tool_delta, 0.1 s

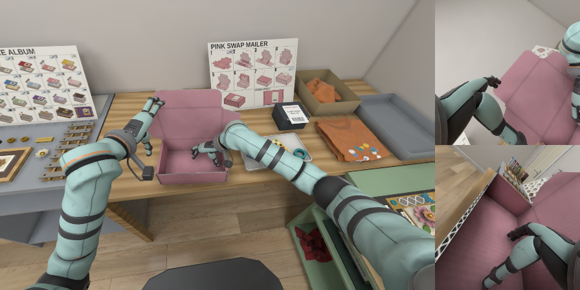R -35 558 375, -4 100 2, -94 -4 33, 81, tips 15 -11 103, 18 88 105, 3 88 105. L -159 346 336, 10 80 59, -21 60 -77, 81, tips 13 31 89, 18 -110 90, 4 -110 91. Base. Head -8 43. Camera 1350, 2 78 63, 100 -2 0

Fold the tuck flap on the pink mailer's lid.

R499498508499500499500t498502501i500500500m500501500 L511472499512492487500t500500500i500500500m500500501 B500500500
